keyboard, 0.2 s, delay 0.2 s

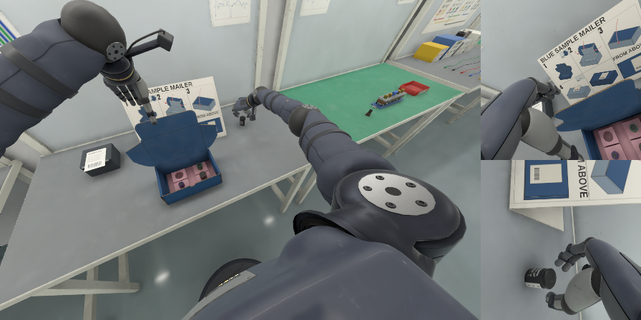R 14 553 772, 13 88 45, -96 0 27, 43, tips 15 18 125, 24 76 126, 6 75 126, -10 40 66, -21 39 59. L -262 264 395, 0 100 0, 56 0 -83, 96, tips 15 12 123, 21 -106 124, 4 -106 125, -13 -107 122, -28 -104 102. Base. Camera 1420, 0 78 63, 100 0 0

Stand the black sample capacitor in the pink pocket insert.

R> f5 s1 x13 thumb 0 -6 -1 index 0 -2 -1 middle 0 -2 -1
